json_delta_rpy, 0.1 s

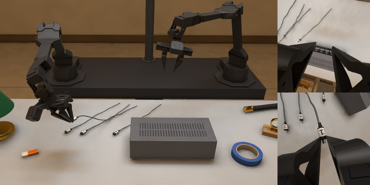R 589 -316 923, -5 45 -89, 45 81 38, 13. L 356 71 1029, 7 -17 -98, 9 98 -16, 36. Camera 1416 -50 1516, -87 -1 -50, -1 100 0

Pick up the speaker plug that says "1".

{"right": {"position": {"x": -5.0, "y": 19.8, "z": 9.1}, "rotation": {"roll": 1.6, "pitch": -1.3, "yaw": 2.1}, "grip": 0.12}, "left": {"position": {"x": 8.2, "y": -1.8, "z": -3.7}, "rotation": {"roll": -1.7, "pitch": -0.9, "yaw": -0.2}}}
